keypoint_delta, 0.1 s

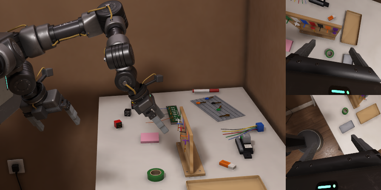R -276 595 1260, 31 86 41, 95 -24 -22, 110. L 34 714 1487, 56 83 4, 7 0 -100, 110. Base. Camera 930, -2 38 93, 100 5 0

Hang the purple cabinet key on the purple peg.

done
